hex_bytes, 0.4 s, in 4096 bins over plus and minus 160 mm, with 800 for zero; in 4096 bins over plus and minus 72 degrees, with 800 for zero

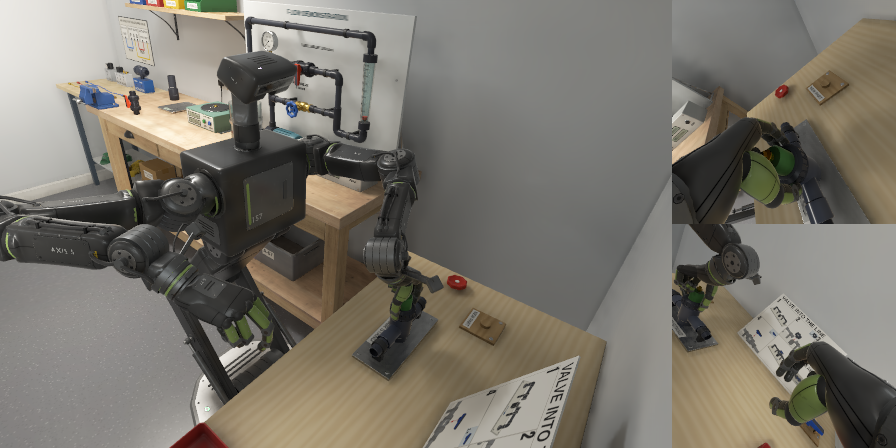R -112 492 441, 33 94 -9, 90 -34 -26, 30, tips 15 24 124, 24 69 125, 7 70 125, -10 40 66, -21 39 60. L 189 610 661, 0 100 0, -61 0 -79, 55, tips 15 -12 124, 24 -82 125, 6 -81 125, -10 -40 65, -21 -39 59. Base. Camera 713, 3 51 86, 100 -5 0

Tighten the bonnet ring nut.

7FE7F97FD800800800B018008008008008008008008008008008008008008008008017F9815802800CBC97E7FF7EB7FC8058228047FF8178018018017E180C7F37E2800800800
